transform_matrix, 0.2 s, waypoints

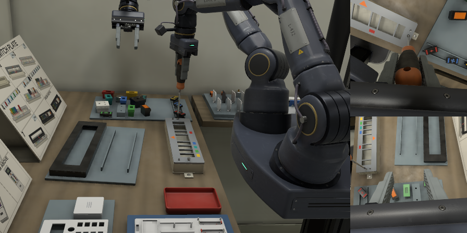R 499 -379 265, 1 67 -75, 100 -1 0, 49. L 320 -275 200, 0 0 -100, 32 -95 0, 33. Base. Camera 481 869 529, -12 -91 -38, -99 10 7
right matrix: 0.006 1.000 0.008 0.499 0.746 -0.009 0.666 -0.379 0.666 0.002 -0.746 0.265; gripper: 0.049
left matrix: 0.946 0.323 0.002 0.320 0.323 -0.946 -0.001 -0.275 0.002 0.001 -1.000 0.200; gripper: 0.033
base: 0.000 0.000 0.000

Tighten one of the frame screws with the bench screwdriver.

right matrix: 0.005 1.000 0.008 0.499 0.746 -0.009 0.666 -0.379 0.666 0.002 -0.746 0.265
left matrix: 0.690 0.724 0.001 0.321 0.724 -0.690 0.001 -0.274 0.002 0.000 -1.000 0.200; gripper: 0.000
